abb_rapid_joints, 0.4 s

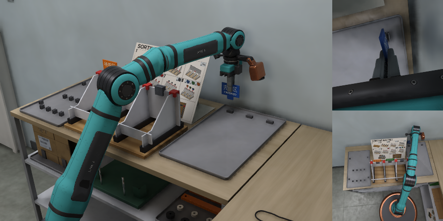R joints 27 27 62 0 91 74, 831 -385 123, 0 0 -100, 98 -19 0, 3. Base. Camera -730 -896 827, 79 42 -44, 45 -89 -5
MoveAbsJ [26.6,26.9,62.4,0.0,90.6,74.2], vmax, fine, tool0;
g_MoveTo 3.1;
Set_base [0.0,0.0,0.0];

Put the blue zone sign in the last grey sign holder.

MoveAbsJ [26.5,26.9,61.9,0.1,91.1,74.3], vmax, fine, tool0;
g_MoveTo 0.0;
Set_base [0.0,-0.1,0.0];
